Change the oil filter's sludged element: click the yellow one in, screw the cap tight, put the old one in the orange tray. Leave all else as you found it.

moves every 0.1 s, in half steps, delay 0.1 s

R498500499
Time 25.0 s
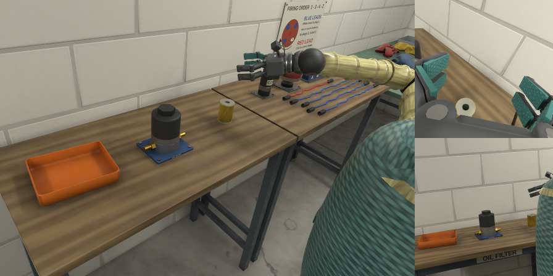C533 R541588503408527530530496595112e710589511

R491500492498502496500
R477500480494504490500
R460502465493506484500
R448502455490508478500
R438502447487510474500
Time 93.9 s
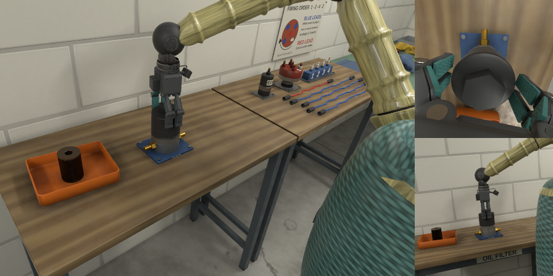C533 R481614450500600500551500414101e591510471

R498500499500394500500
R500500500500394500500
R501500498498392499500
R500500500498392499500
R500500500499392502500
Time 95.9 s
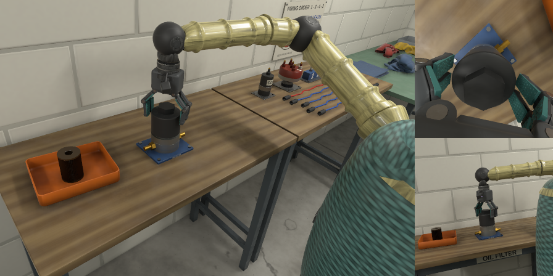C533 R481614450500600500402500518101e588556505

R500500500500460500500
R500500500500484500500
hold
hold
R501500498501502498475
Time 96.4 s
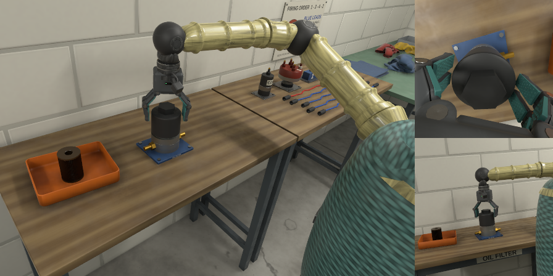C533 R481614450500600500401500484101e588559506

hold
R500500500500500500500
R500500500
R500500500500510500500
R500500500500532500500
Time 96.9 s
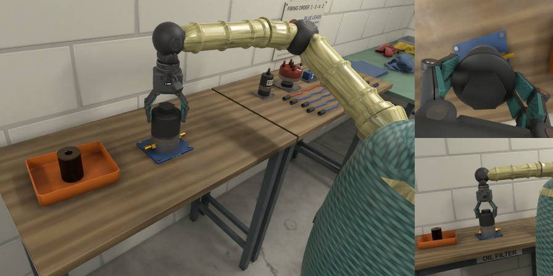C533 R481614450500600500401500485089e587558506

R500500500500558500500
R500500500500582500500e504480493
R500500500500598500500
R500500500500604500500
R500500500500606500500
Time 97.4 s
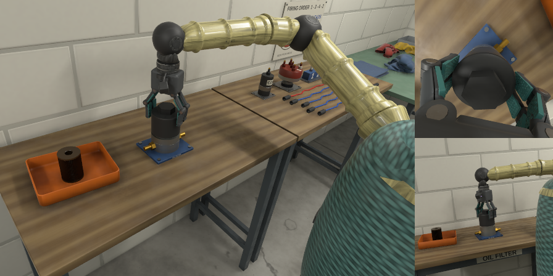C533 R481614450500600500415500552089e589552504

R500500500500606500500
R500500500500608500500e505466484
R500500500501608498500
R500500500501608498500
R501500498501608498500
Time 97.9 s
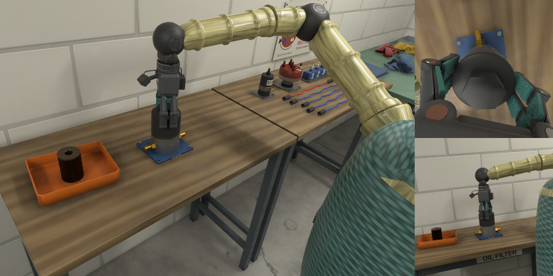C533 R481614450500600500489500599089e590544500

R501500498500608500500
R501500498500608500500e503462476
R501500498501608498500
R501500498501608498500
R501500498501608498500
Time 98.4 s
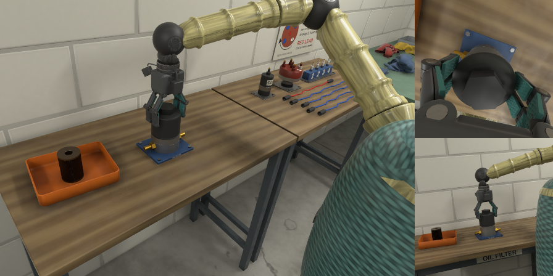C533 R481614450500600500579500562089e591533493

R501500498501606498500
R501500498501608498500
R499500497501608498500
R499500497501608498500
R499500497501606498500
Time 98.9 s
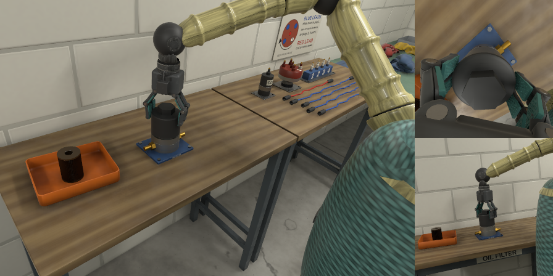C533 R481614450499600500590501456089e592517479

R499500497499600497500e493460449
R500500500499584497500
R500500500499560497500
R500500500499530497500
hold
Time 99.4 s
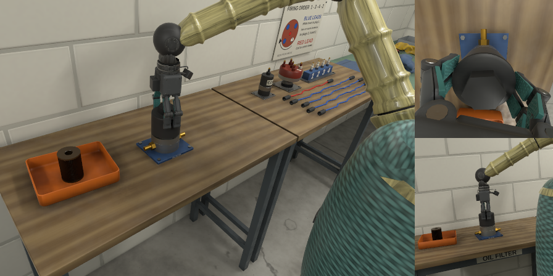C533 R481614450500600500535500406089e591508468

hold
R498500499498500499512
hold
hold
hold
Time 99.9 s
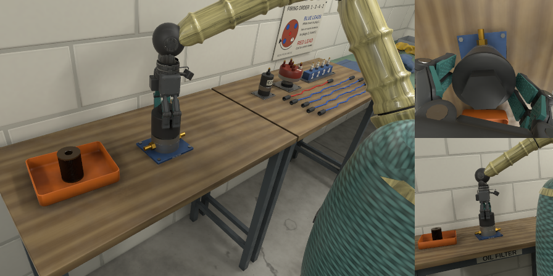C533 R481614450500600500534500406101e590509468

R501500498500492500500
R501500498500470500500
R500500500500444500500
R499500502500418500500
R500500500500402500500
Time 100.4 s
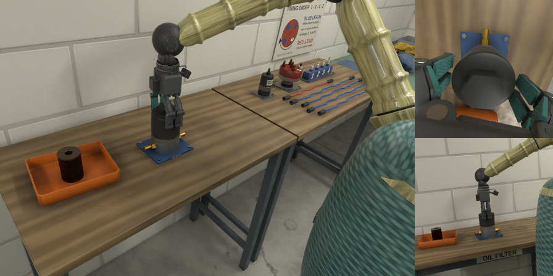C533 R481614449500600500554500416101e591511472

R501500498500394500500
R500500500499394502500
R500502500499394502500
R500502500500394500500
R500500500500394500500
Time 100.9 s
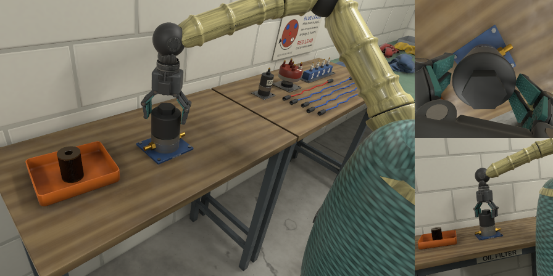C533 R481614450500600500600500498101e592524486

R498498499500394500500
R501500498500394500500
R501500498500392500500
R500500500500394500500
R500500500500394500500
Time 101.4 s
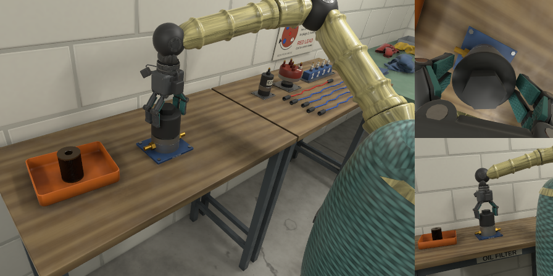C533 R481614450500600500555500584101e591536496

R500500500500392500500
R499502497500394500500
R498502499500394500500
R500500500500394500500
R500500500500394500500
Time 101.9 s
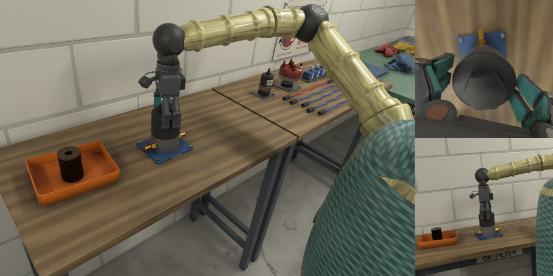C533 R481614450500600500459500591101e589547501

R500500500500394500500
R498500499500392500500e492540514
R500500500500398500500
R500500500500418500500
R501500498500442500500
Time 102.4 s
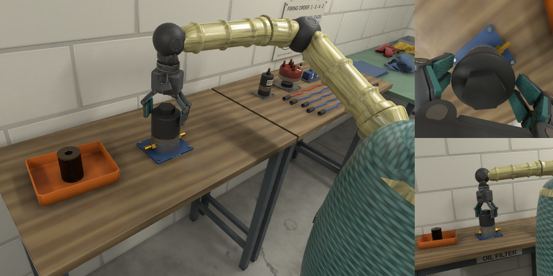C533 R481614450500600500400500507101e588558506

R499500497500470500500
hold
hold
R501500498501500498475
hold
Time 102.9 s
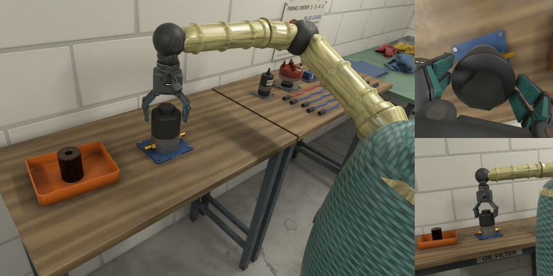C533 R481614450500600500401500488101e587559506

hold
hold
R500500500500502500500
R500500500500518500500
R500500500500542500500
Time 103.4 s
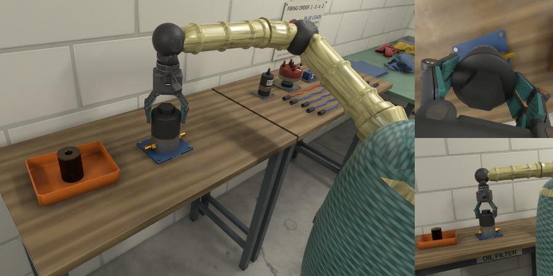C533 R481614450500600500401500490089e587558506

R500500500500570500500
R500500500500592500500e504476493
R500500500500604500500
R500500500500608500500
R500500500500608500500
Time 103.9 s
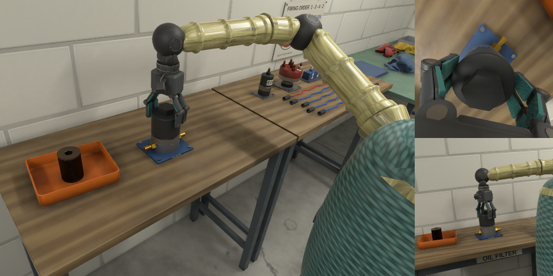C533 R481614450500600500422500562089e589551503

R500500500501606498500
R500500500501606498500e504466481
R500500500500606500500
R501500498500606500500
R501500498500606500500
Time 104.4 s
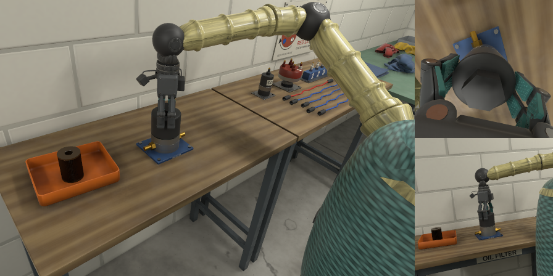C533 R481614450500600500501500600089e590543499

R501500498501608498500
R501500498501608498500
R501500498501606498500e502460473
R501500498501606498500
R501500498501606498500
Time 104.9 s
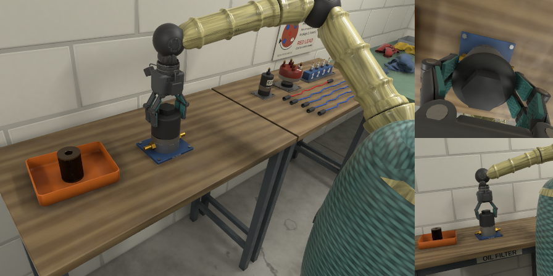C533 R481615450500600499590501543089e591529491

R501500498501606498500
R501500498501606498500
R499500497501608498500
R499500497501608498500
R499500497499606497500
